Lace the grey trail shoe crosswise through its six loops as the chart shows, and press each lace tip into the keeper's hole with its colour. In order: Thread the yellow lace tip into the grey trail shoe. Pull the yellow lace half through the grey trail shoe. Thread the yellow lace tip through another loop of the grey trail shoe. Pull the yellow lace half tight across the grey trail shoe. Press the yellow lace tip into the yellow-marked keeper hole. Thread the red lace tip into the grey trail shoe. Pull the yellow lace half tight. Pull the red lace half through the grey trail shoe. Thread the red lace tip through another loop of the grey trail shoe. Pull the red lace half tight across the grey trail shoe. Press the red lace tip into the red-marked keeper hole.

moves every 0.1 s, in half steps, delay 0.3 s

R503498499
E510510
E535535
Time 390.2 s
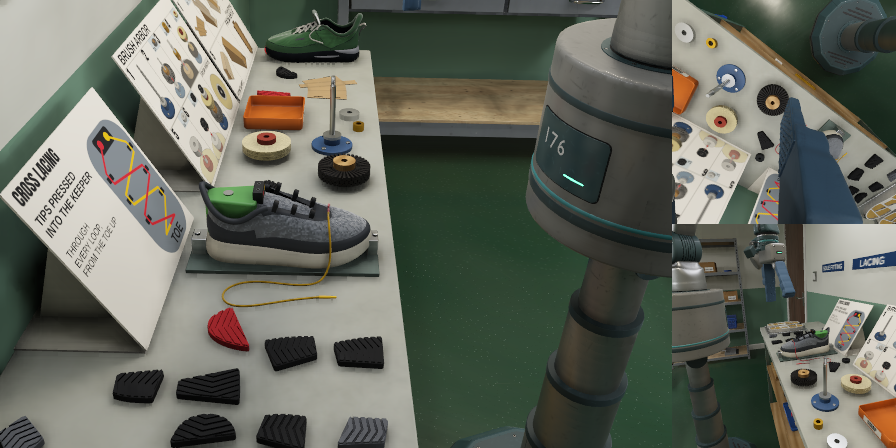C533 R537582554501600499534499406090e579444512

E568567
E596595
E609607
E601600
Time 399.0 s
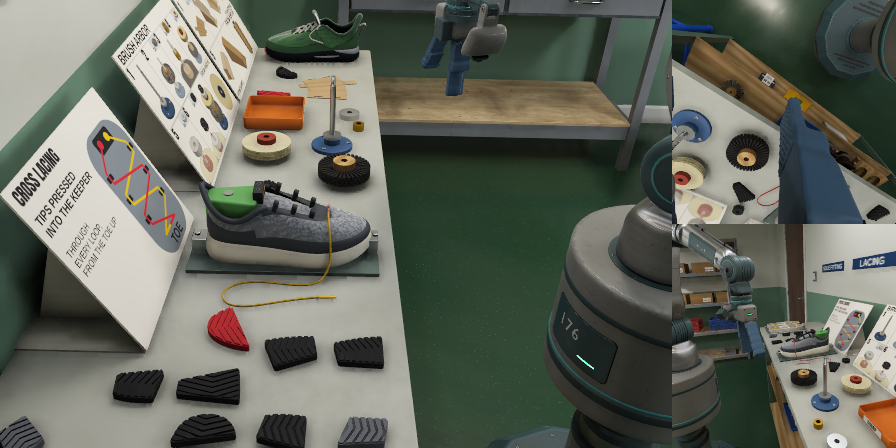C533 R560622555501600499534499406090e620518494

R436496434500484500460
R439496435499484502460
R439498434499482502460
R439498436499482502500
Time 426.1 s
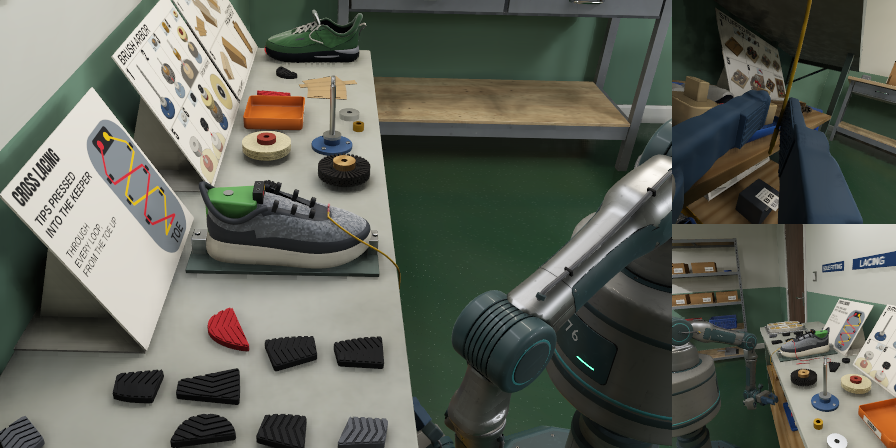C533 R532733475448476582585500553015e563654420

R503496499
hold
hold
hold
R500498500500500500491
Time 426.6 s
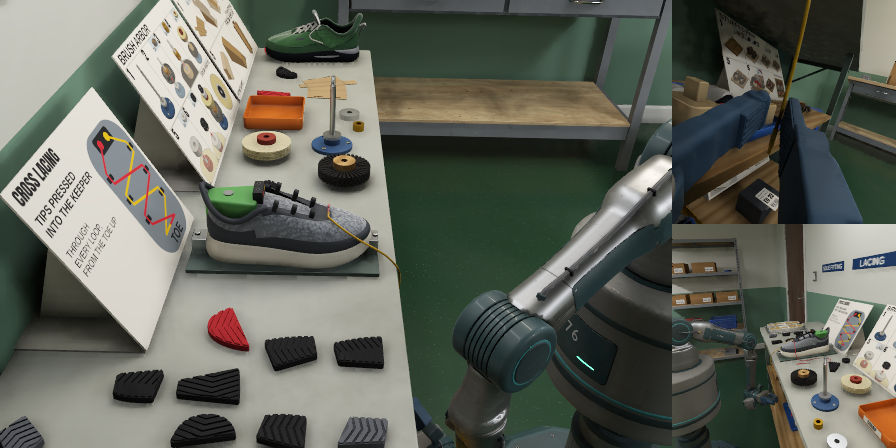C533 R533733475448476582585500553015e563654420

hold
hold
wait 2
R502498501500500500497
hold
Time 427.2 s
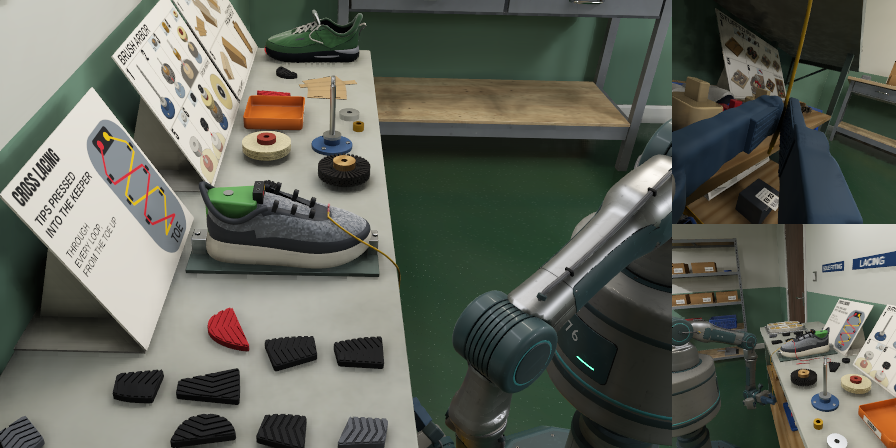C533 R532733475448476582585500553003e563654420

hold
hold
hold
R531472496
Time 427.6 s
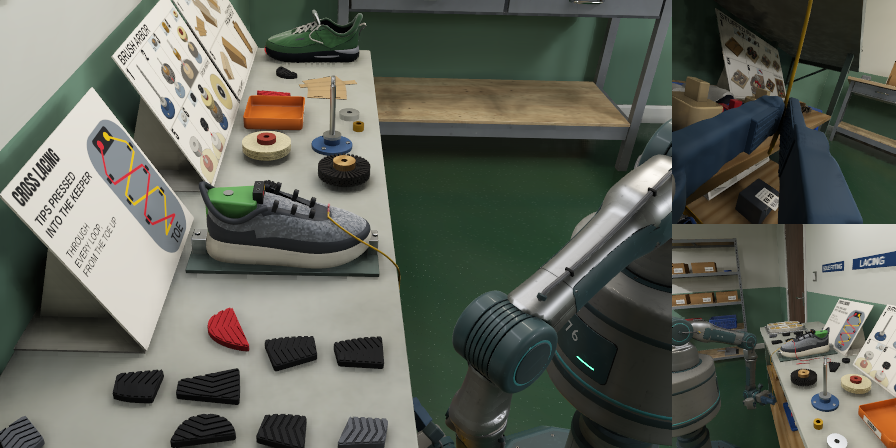C533 R533733475448476582585500553003e563654420

R559444490
R549420493496504502500
R525406502492510505500
R509396508491514503500
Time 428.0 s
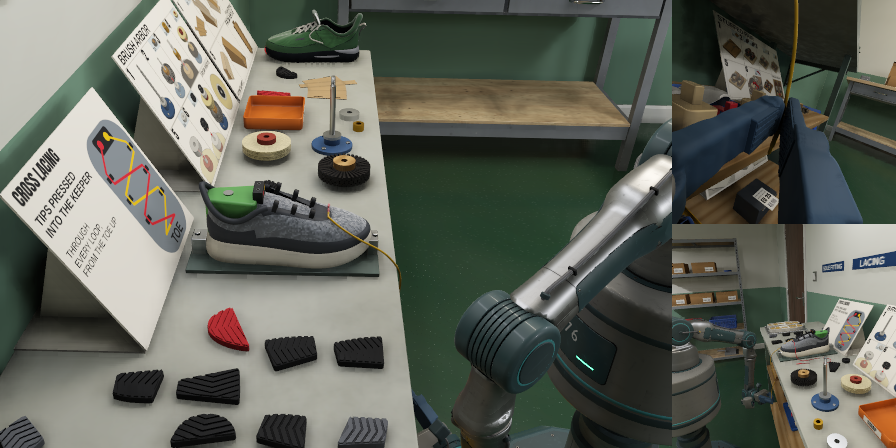C533 R537729474448476582585499553003e563653418

R506390512490514503500
R506388512489514504500
R503388511490512505500
R503390511490512504500
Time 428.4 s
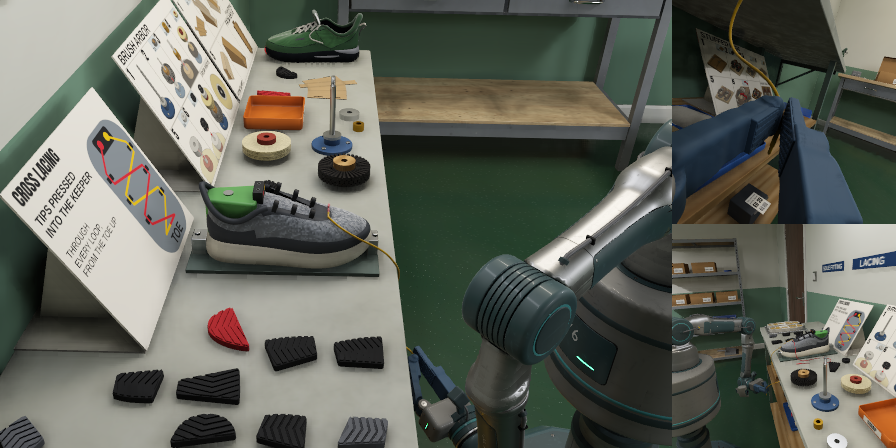C533 R542710474453480586587503548003e562632410

R503390510491514505500
R504390509491514504500
R504390512491512505500
R503390512491512504500
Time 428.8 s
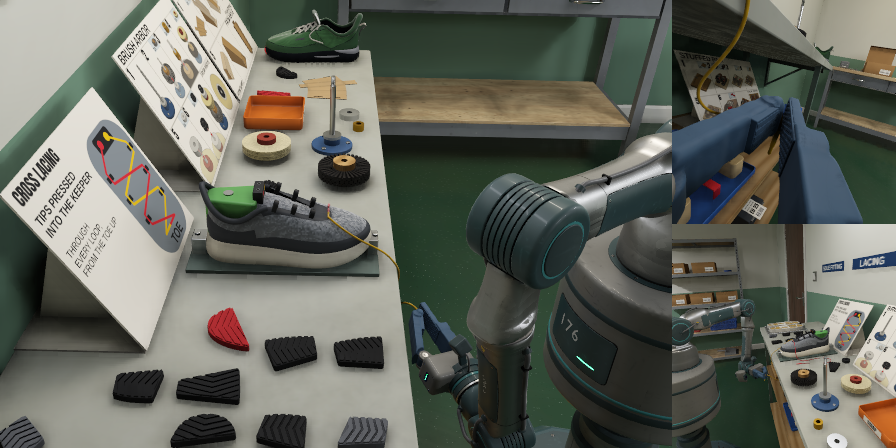C533 R543686477461487591591509540003e560604412

R503394510490514503500
R501400504485520506500
R496410496478528509500
R490418486464542509500
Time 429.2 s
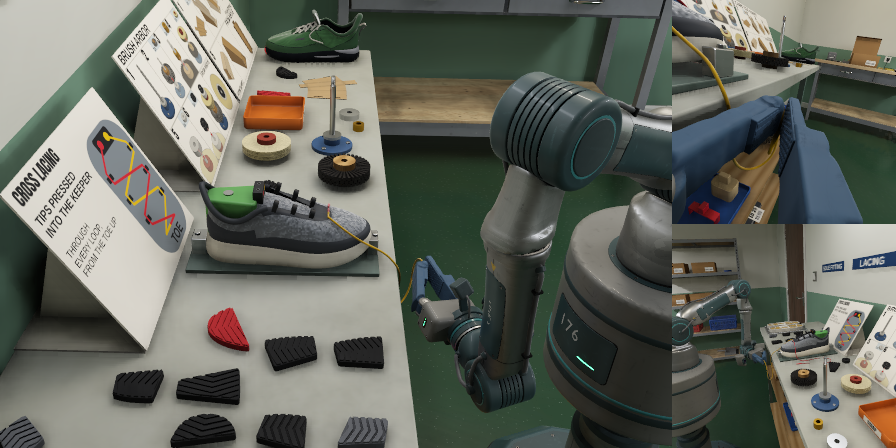C533 R543663479470493595594514531003e564576418

R486426479454552512500
R483430474450556515500
R483434470449556514500
R482438462450556513500
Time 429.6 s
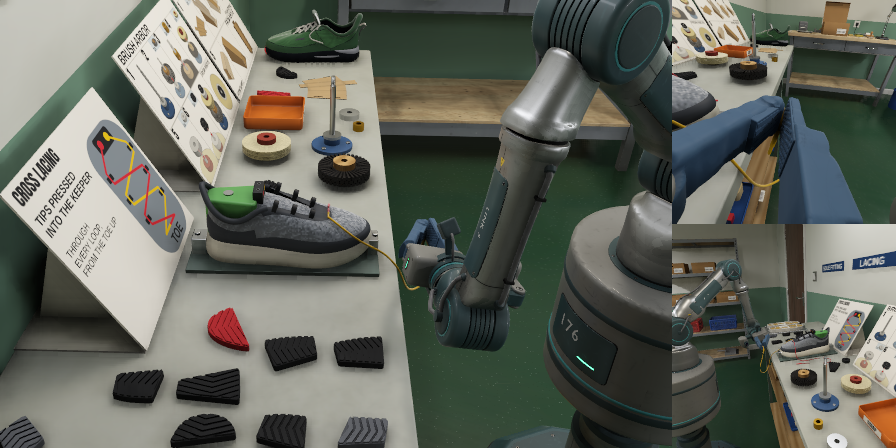C533 R542645477494514599597523502003e574551430

R479446451451556514500
R476462435460546510500
R474478420471534507500
R475490405477526507500
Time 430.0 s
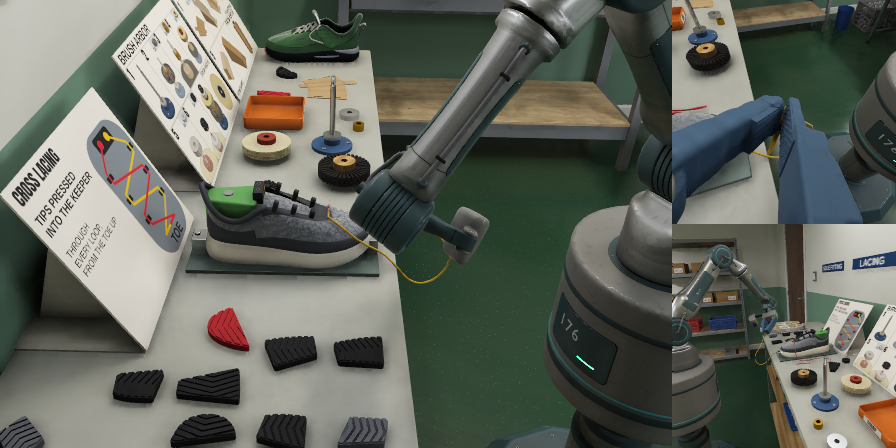C533 R538632469530551581585524453003e582536445

R474498395478526506500
R474502392478526506500
R475504400479522505500
R487502436487514501500
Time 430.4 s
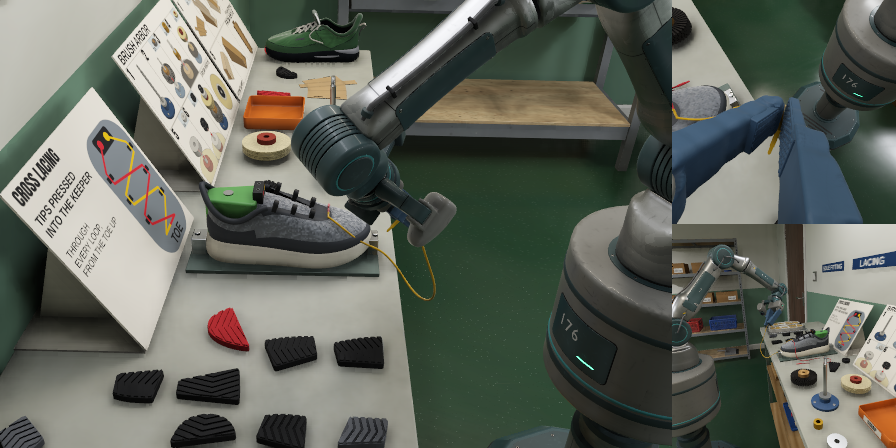C533 R532627450544569557569515429003e581537448

R498502477496506500500
hold
hold
hold
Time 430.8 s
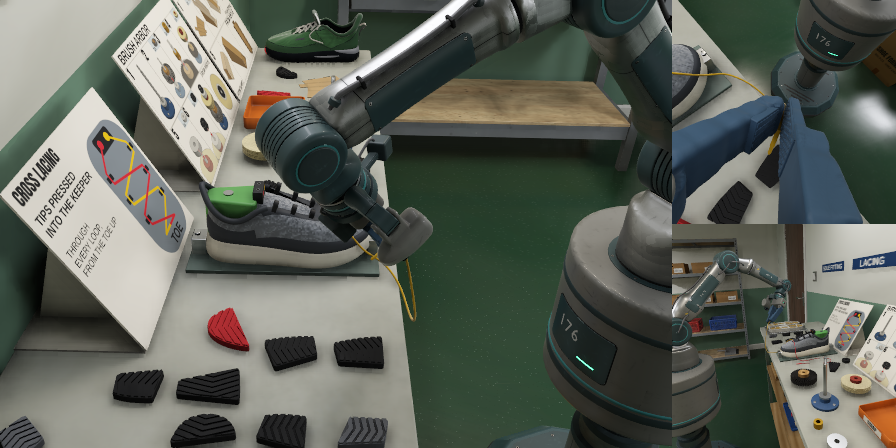C533 R527627433549576543559507420003e576542444

hold
hold
R503500502
hold
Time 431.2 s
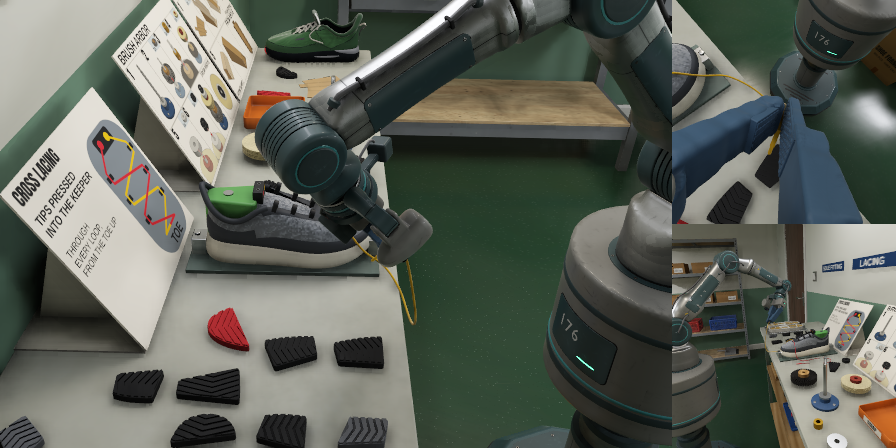C533 R527628433549576542559507419003e575543444

hold
hold
hold
hold
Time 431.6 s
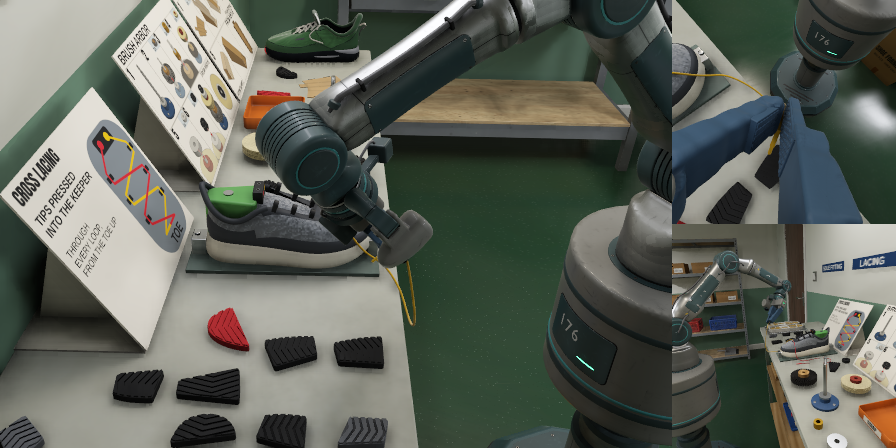C533 R527628433549576543559507419003e575543444

R489500458
R474504413
R467508394
R471508404
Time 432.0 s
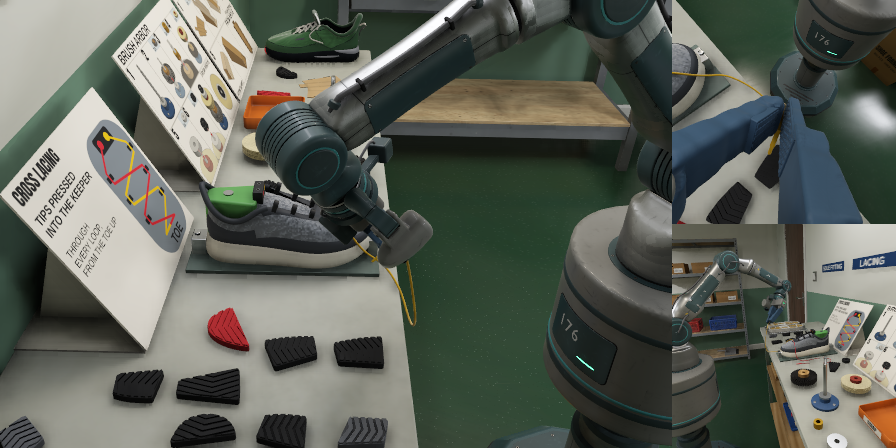C533 R527628433549576542559507419003e575543444

R485510434497502501500
R500512469493506503500
R523512524489512503500
R540514564485516505500
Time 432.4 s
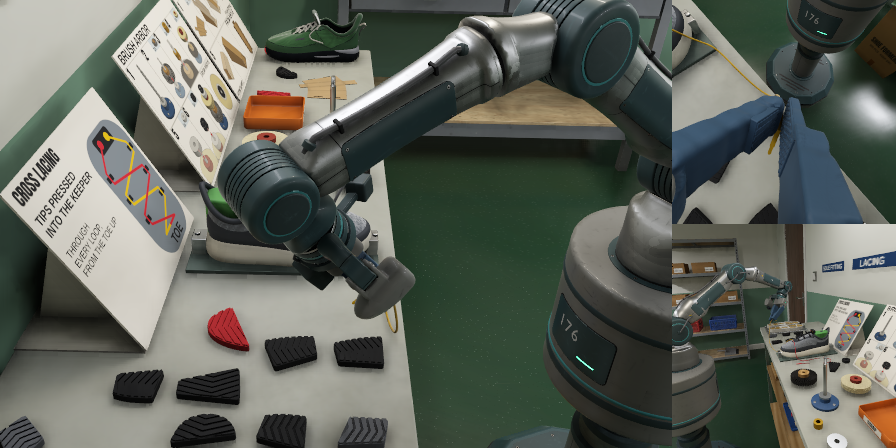C533 R520630411549576543559508419003e569556432

R548516587483518506500
R549514592484516504500
R538514594482518504500
R525510595479522505500
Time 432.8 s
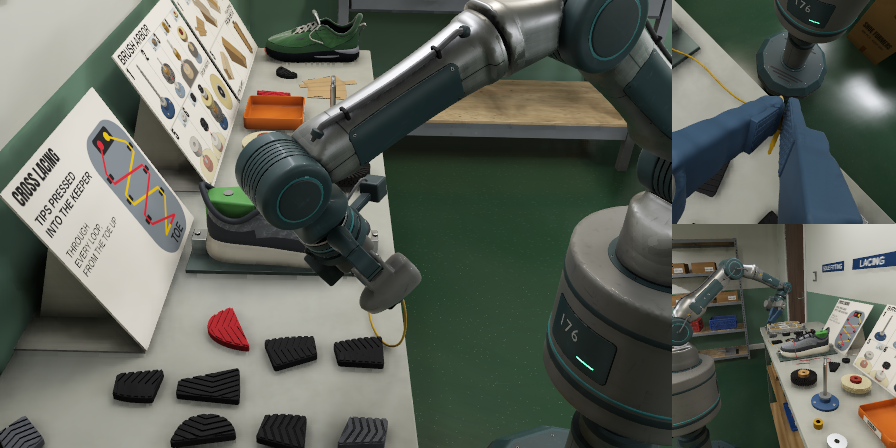C533 R526634418550580532551502414003e571550437

R509506601478524507500
R497502603477526507500
R492502602475528506500
R491502602475528507500
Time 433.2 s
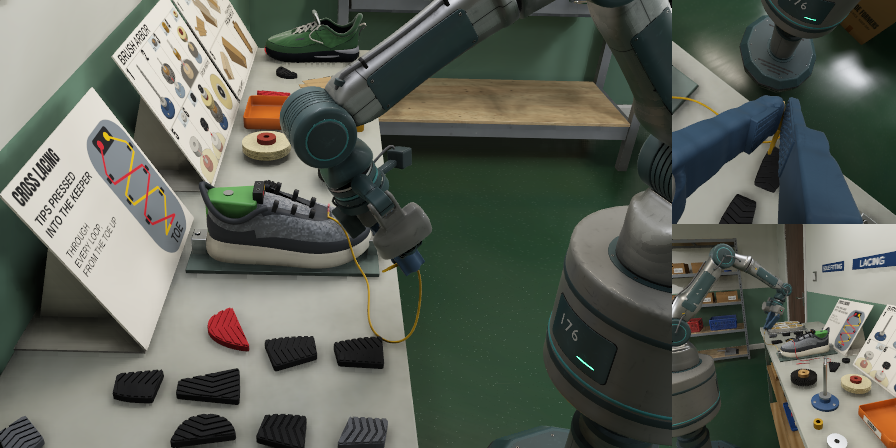C533 R533637438551585512537491408003e579537453

R490500603476526508500
R485498601478524508500
R478494600486516504500
R468490597
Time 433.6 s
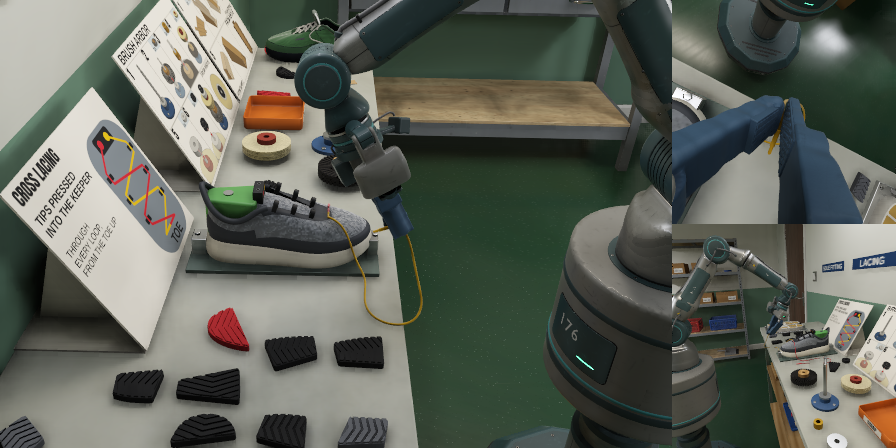C533 R530638460546587485518474405003e582532470

R461490583
R456494561
R451504523
R449514491
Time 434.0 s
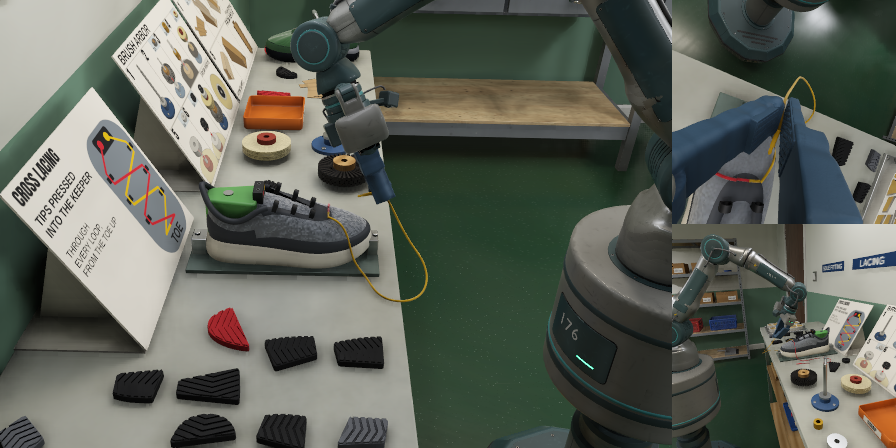C533 R525637479542586472510465407003e580534484

R458522477502500500500
R474526481
R488516489
hold
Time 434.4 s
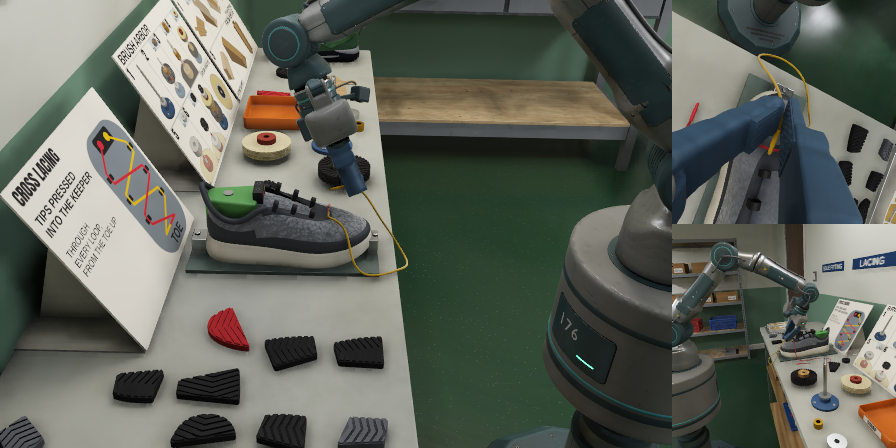C533 R515638486542586473510466407003e572541487

hold
hold
hold
hold
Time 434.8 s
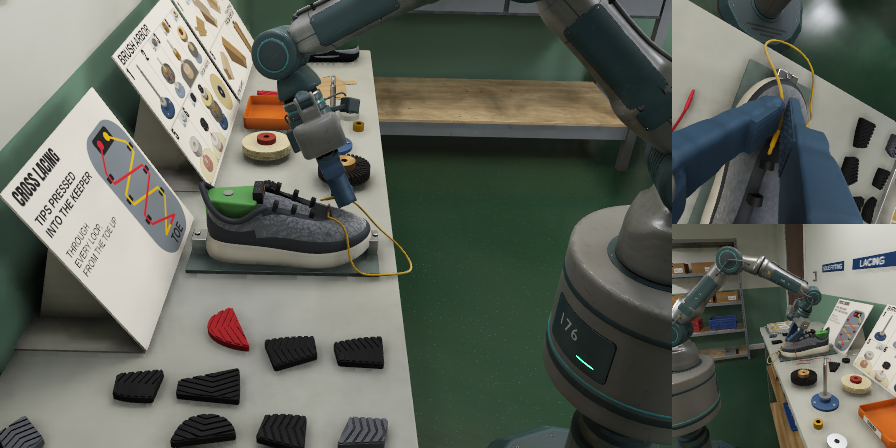C533 R511642484542587473510466406003e568545487

R503496497
hold
R503496497
hold
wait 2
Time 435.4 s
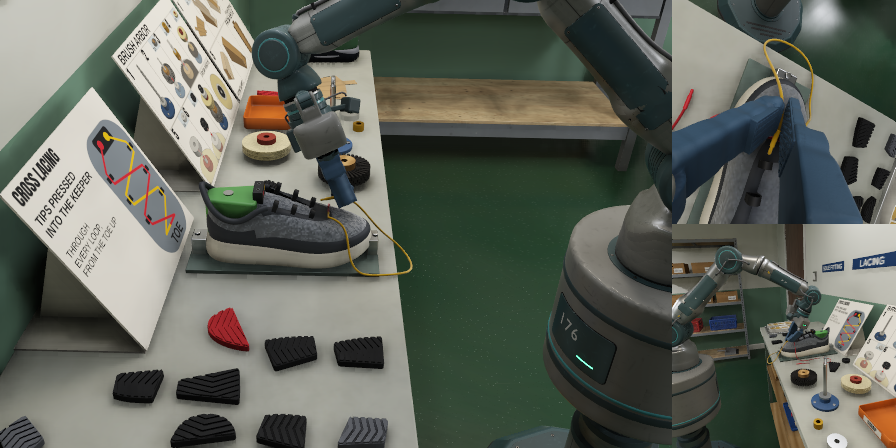C533 R511642483542587473510466406003e568544487

R496498501501498496500
R489498503504496493500
R484500500503496495500
R485498496
R487500495499504504500
R489502495496508509500
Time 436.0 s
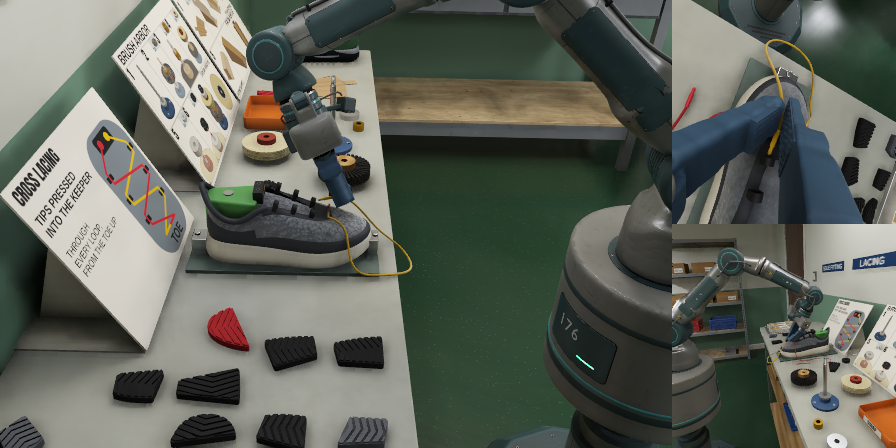C533 R510642484544586474510466406003e566547486

R493502496496506509500
R493500496499504506500
hold
hold
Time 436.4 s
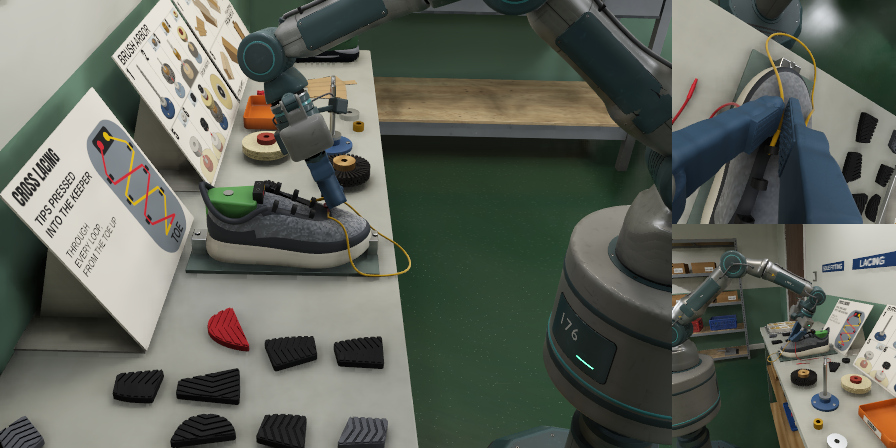C533 R507642483543586473509466406003e565548487

hold
hold
R497498495489504502500
R501496494482508498500
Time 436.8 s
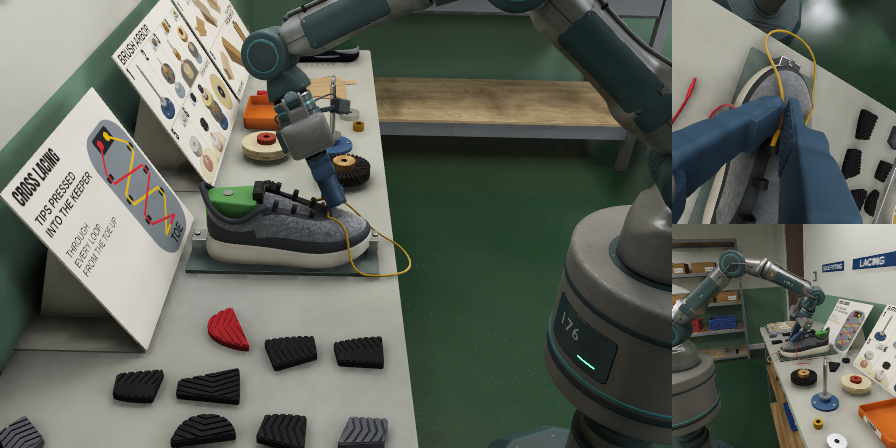C533 R506642483542586472508466406003e565548487

R501496494478510499500
R502496492475512500500
R502496490475512502500
R503496488476512505500
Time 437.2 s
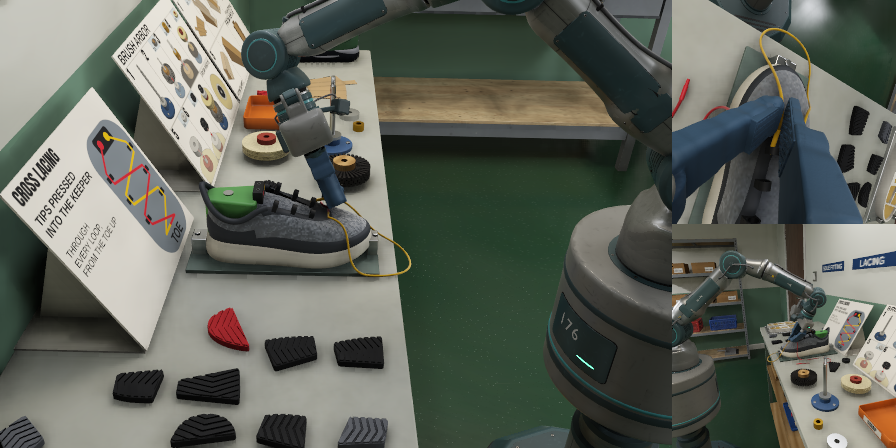C533 R507642483543583464505458409003e564549489

R501496486476512505500
R499496485476512505500
R498498491485512505500
R496498497493512505500
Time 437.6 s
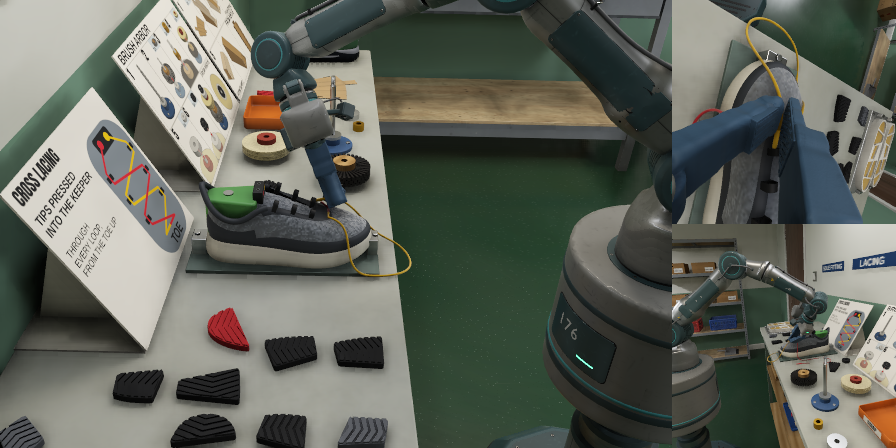C533 R507642483538576447498444417003e565550494

R498496498500508502500
hold
hold
R502498500
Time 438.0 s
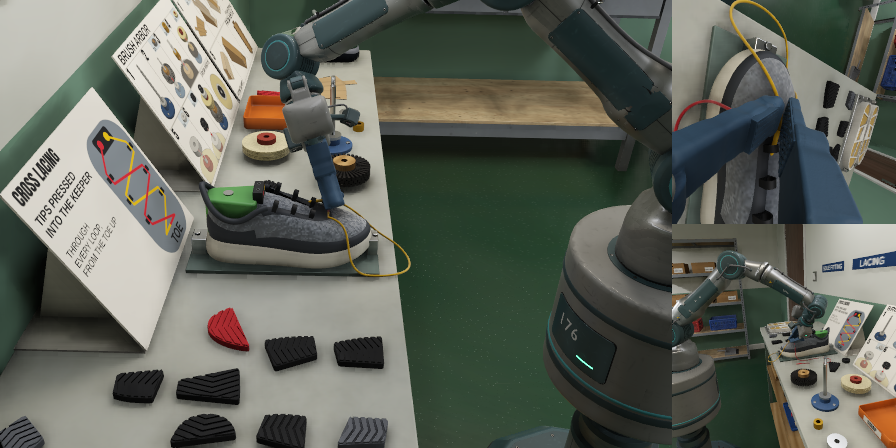C533 R505642481531572437493436423003e566550497

hold
R500498500506496499500
R498498500515492496500
R498498498517490494500
R500498500515490492500
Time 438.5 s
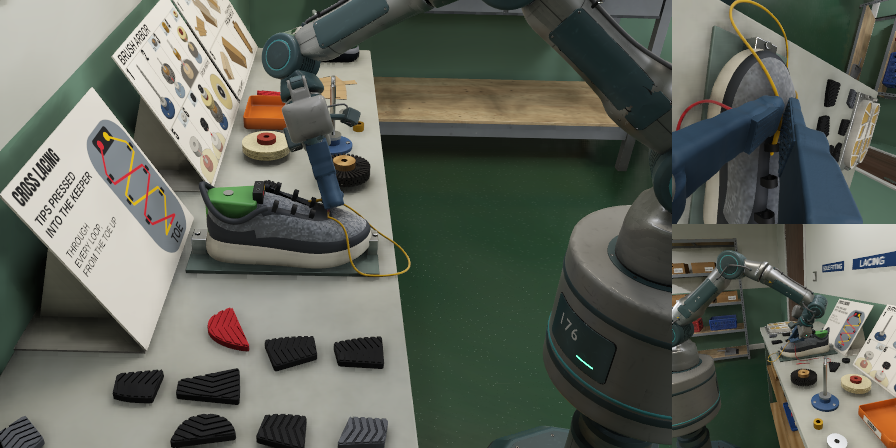C533 R505642481531572438493437423003e566550497

R502498502514488490500
R499498504514488490500
R500498502512486490500
R500498502510486490500
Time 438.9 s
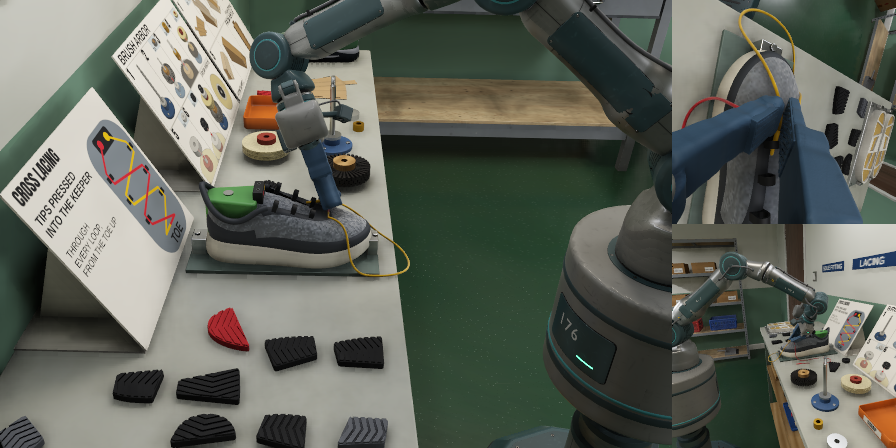C533 R505642481538577448495445416003e564551494

hold
hold
R500498498500500500500
hold
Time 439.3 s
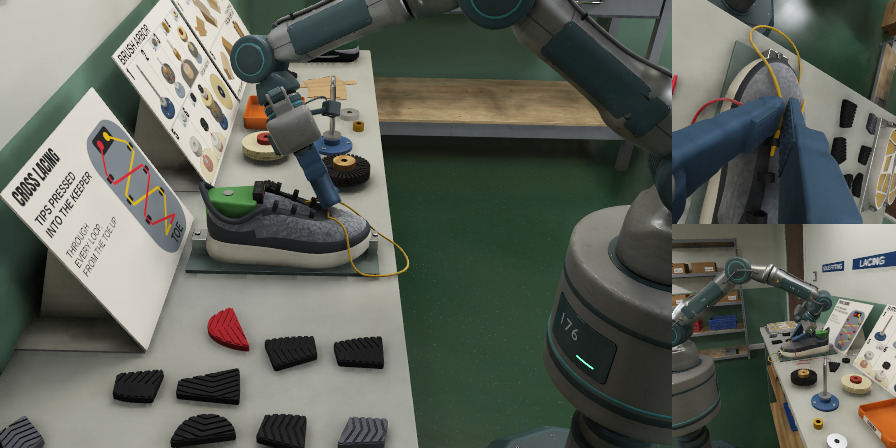C533 R504642482548578459500453412003e560556491

hold
R502498499500500500506
hold
R502496499
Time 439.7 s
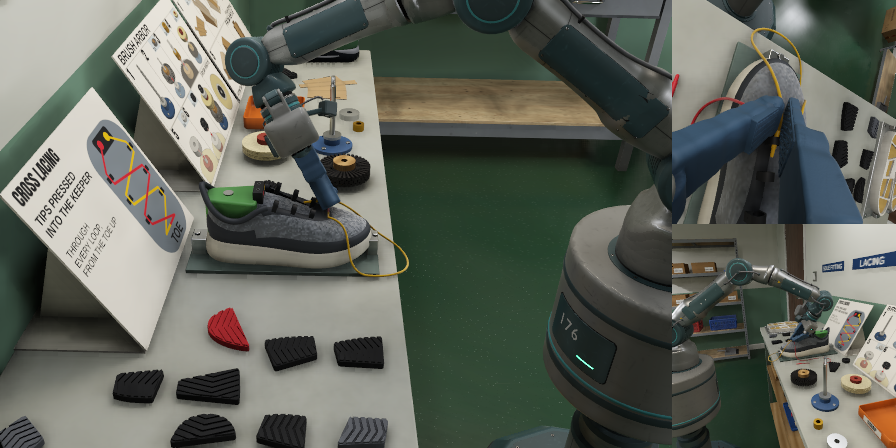C533 R504642482549577460501454411003e559556491

hold
R502496501500500500497
hold
hold
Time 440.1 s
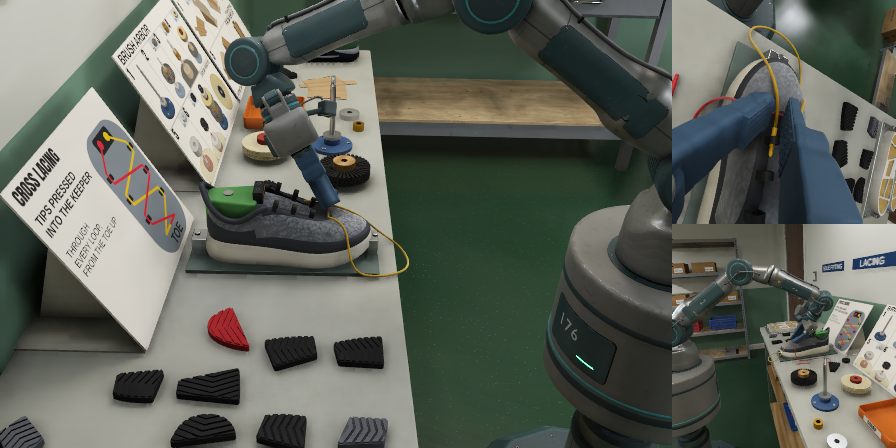C533 R504642482550577460501454411012e559556490

R502498499499500502505
hold
R504498499500500500500
hold
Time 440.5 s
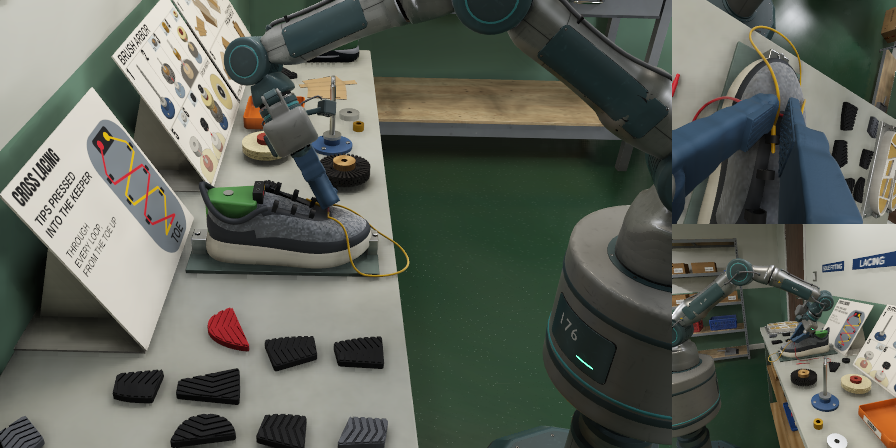C533 R504642482550577460501454411007e559556491

hold
R502496499
hold
hold
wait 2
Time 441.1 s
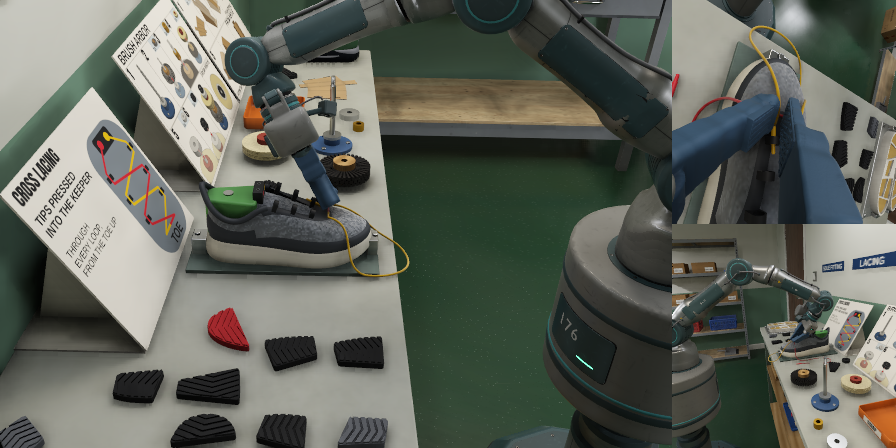C533 R504642482549577460501454411007e559556491

R502496499504502499500
R506490500526506496500
R510484500549510492500
R509484504560498494500
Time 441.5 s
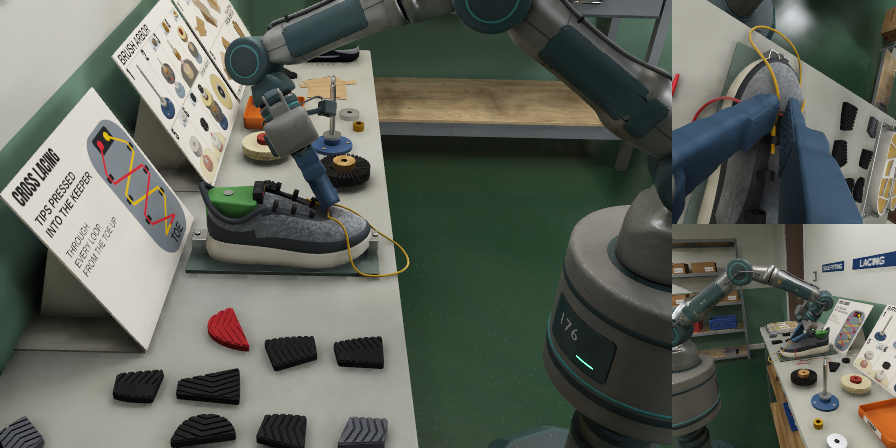C533 R504642482549577460501454411007e559556491

R503494508557482497500
R497500508540480499500
R498506506524484501500
R498508506513486513500
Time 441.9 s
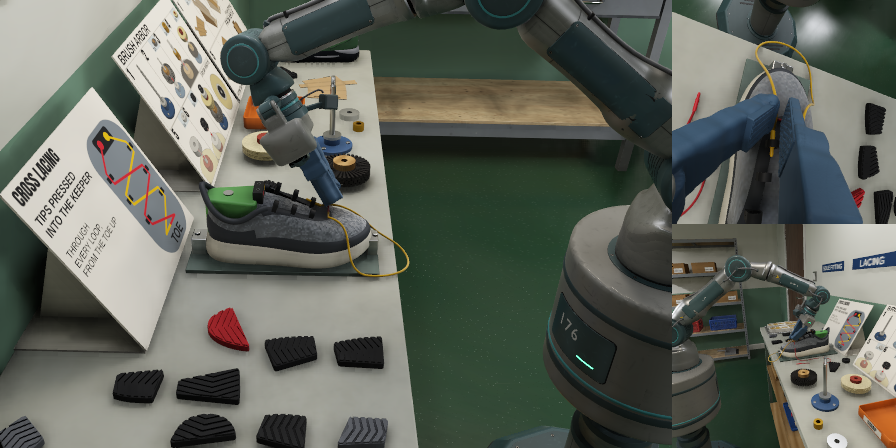C533 R505640483552584483497482402007e561553484

R498506502505486524500
R496502500500486530500
R494502501499486530500
R494502501500486532500
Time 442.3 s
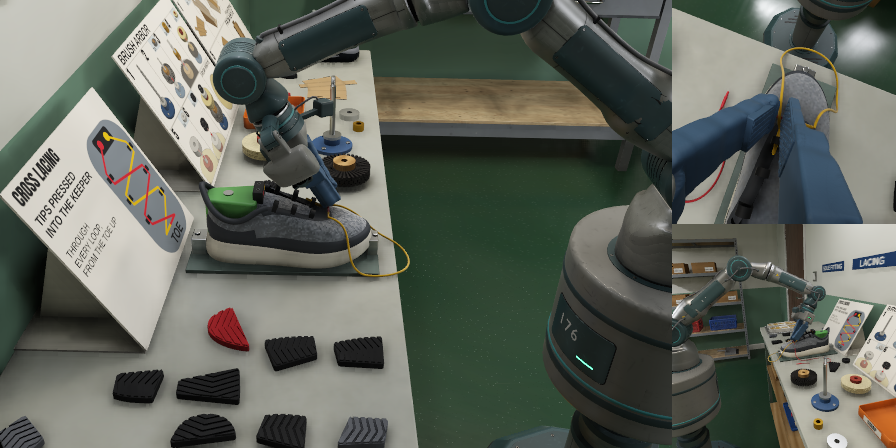C533 R504641484550586508510503401007e561551477

R494502499500486532500
R494500499497484530500
R494500501497482530500
R494500501498482530500
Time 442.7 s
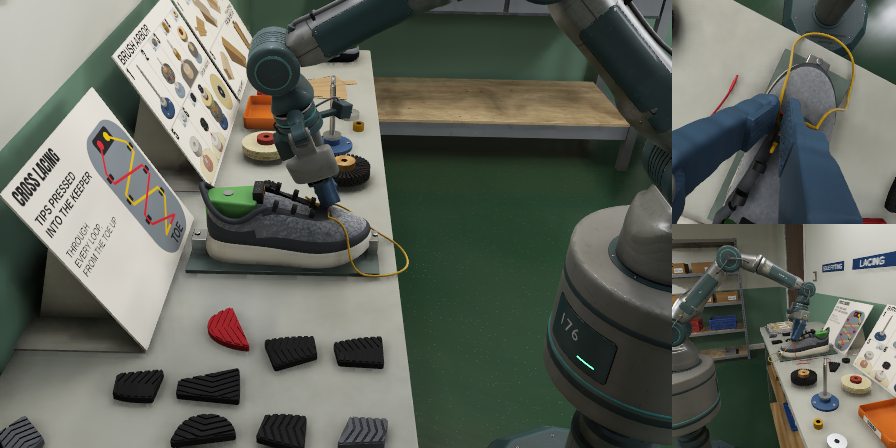C533 R504642485530595512518507402007e571541476

R496500501497482530500
R496502499496484530500
R496502499495484530500
R496502499494484530500
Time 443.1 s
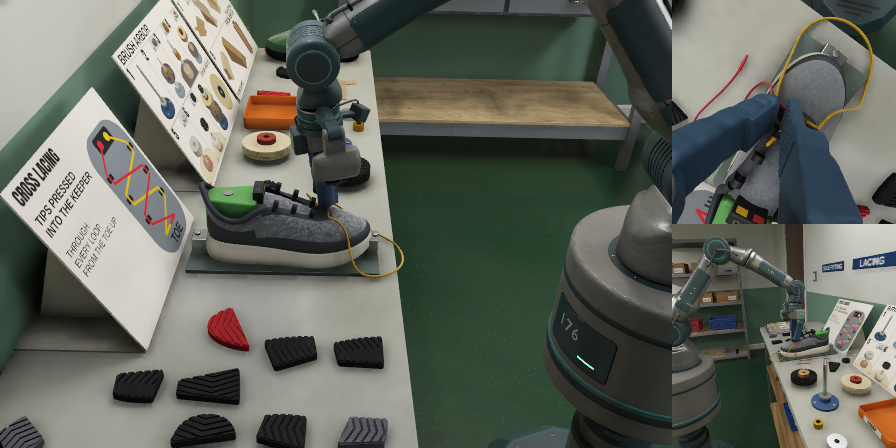C533 R502642485507599513529510405007e581533475

R496504499494486528500
R498504499495492517500
hold
R498504499499500502500
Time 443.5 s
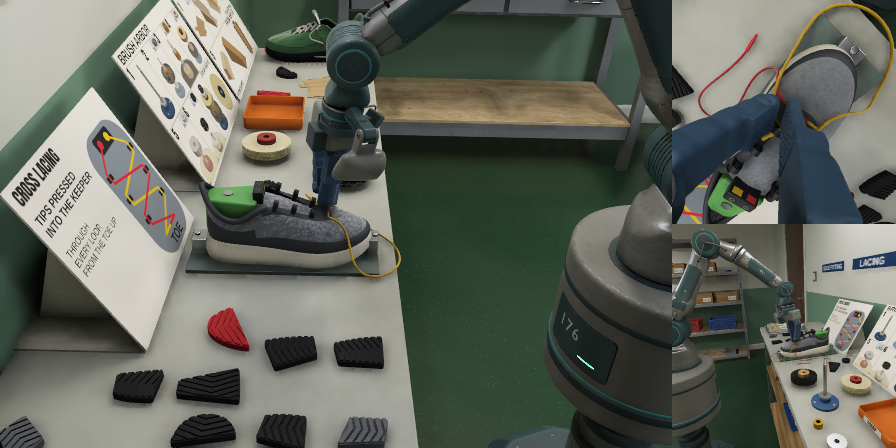C533 R502643485485598508538514408007e590527476

hold
hold
hold
hold
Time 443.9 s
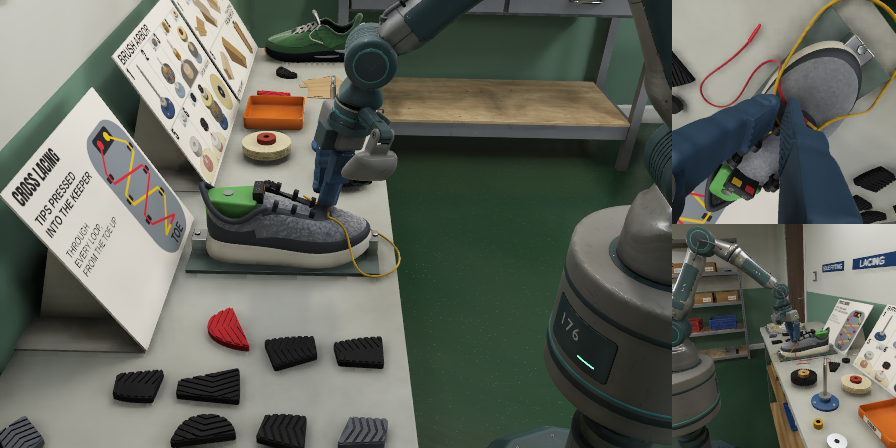C533 R502643485477597505540514410007e593525477

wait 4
R504492500502500501503
R507480499499506502503
R507480499489532504500
R504484500480560506496
R500492500473580505500
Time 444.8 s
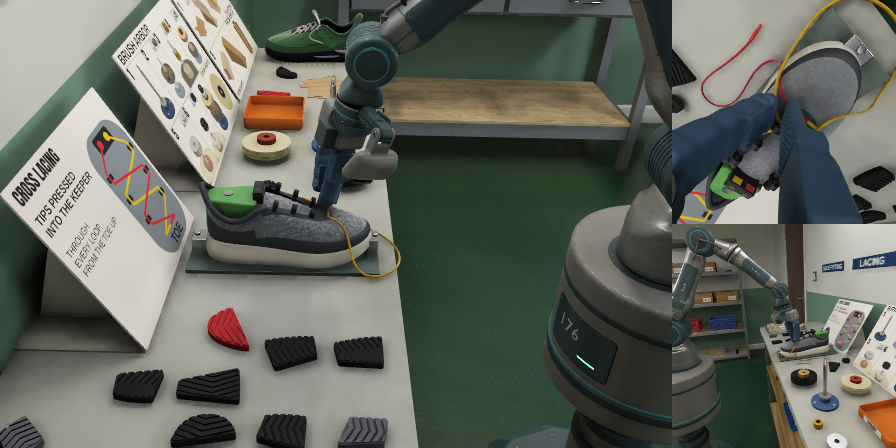C533 R502642485477597506540515410010e594525477

R496494501470588506500
R494494502470590507500
R496494501469590507500
R496494499469590507500
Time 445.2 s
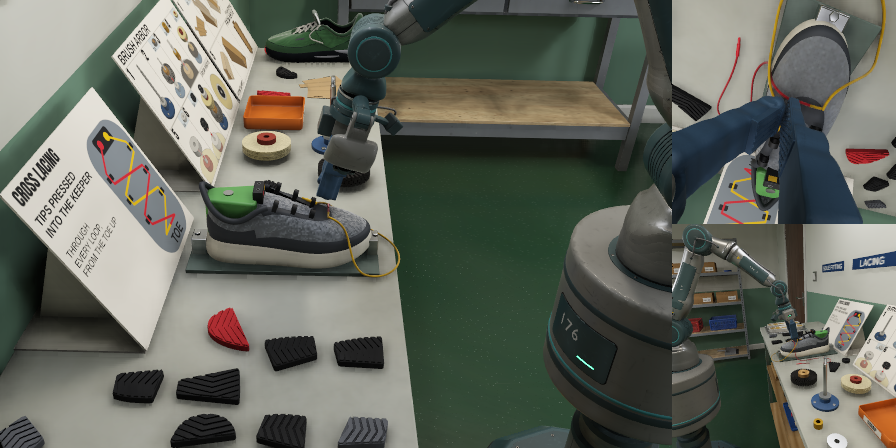C533 R502640485475597502494500400002e596524477

R496496500470590508500
R494496502470590508500
R494494501468592508500
R495494502468592508500
